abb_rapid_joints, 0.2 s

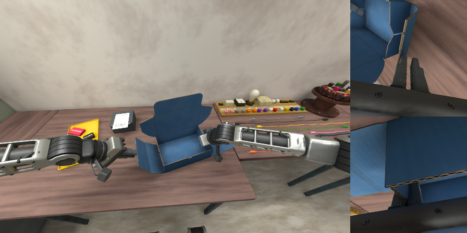R joints 52 50 -85 108 34 -57 58, 462 -181 25, 48 12 -87, -24 97 0, 3. L joints 82 67 -114 129 56 -29 92, 368 140 110, 33 -55 -77, -20 76 -62, 8. Torso joints 440. Base. Camera 121 -7 537, 72 -6 -69, -9 -100 0
T_ROB_R: MoveAbsJ [52.0,50.4,-84.5,108.3,33.6,-56.5,57.5], vmax, fine, tool0;
T_ROB_R: g_MoveTo 2.5;
T_ROB_L: MoveAbsJ [81.7,67.0,-114.2,128.6,56.0,-29.1,92.3], vmax, fine, tool0;
T_ROB_L: g_MoveTo 8.1;
Set_torso [440.0];
Set_base [0.0,0.0,0.0];

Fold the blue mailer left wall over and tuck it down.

T_ROB_R: MoveAbsJ [51.6,50.2,-84.8,108.1,32.7,-56.1,57.8], vmax, fine, tool0;
T_ROB_R: g_MoveTo 0.4;
T_ROB_L: MoveAbsJ [85.8,61.8,-116.0,124.1,72.7,-27.5,81.6], vmax, fine, tool0;
T_ROB_L: g_MoveTo 16.0;
